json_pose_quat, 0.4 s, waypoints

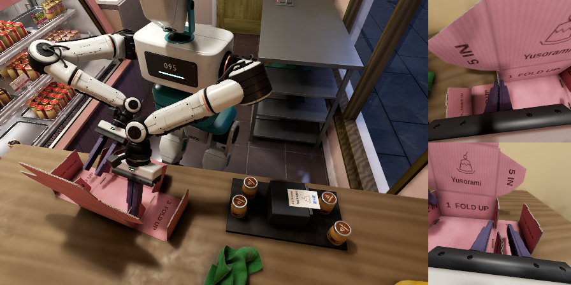R 492 -129 69, 91 -6 -42, -6 -100 1, 42. L 571 94 78, 47 2 -88, 3 -100 -1, 2. Base. Camera 811 452 767, -63 -27 -73, -40 91 1
{"right": {"position": [0.492, -0.129, 0.069], "rotation": [0.020, 0.842, -0.024, 0.538], "gripper": 0.042}, "left": {"position": [0.571, 0.094, 0.078], "rotation": [0.007, -0.969, -0.013, -0.245], "gripper": 0.002}, "base": [0.000, 0.000, 0.000]}

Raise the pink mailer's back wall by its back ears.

{"right": {"position": [0.467, -0.131, 0.053], "rotation": [0.028, 0.802, -0.036, 0.596]}, "left": {"position": [0.558, 0.091, 0.072], "rotation": [0.044, -0.946, 0.002, -0.320], "gripper": 0.000}}
